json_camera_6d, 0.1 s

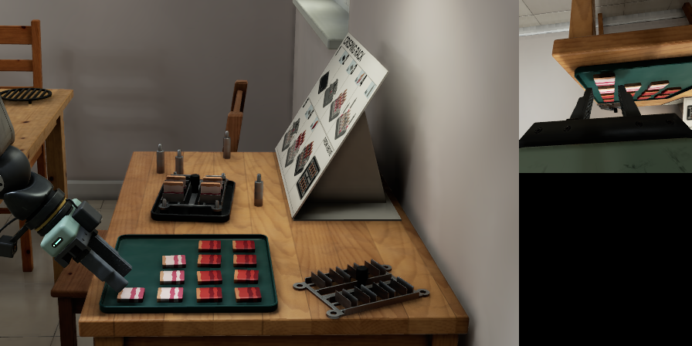R -204 149 1199, 69 68 25, -4 -31 95, 41. Base. Camera 564, 2 -95 -31
{"arm": {"position": [-0.204, 0.149, 1.199], "rotation": [-0.720, 0.667, 0.192, -0.038, -0.314, 0.949], "gripper": 0.041}, "base": [0.000, 0.000, 0.000]}

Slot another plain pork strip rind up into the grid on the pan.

{"arm": {"position": [-0.204, 0.151, 1.200], "rotation": [-0.721, 0.665, 0.195, -0.035, -0.316, 0.948], "gripper": 0.041}, "base": [0.000, 0.000, 0.000]}
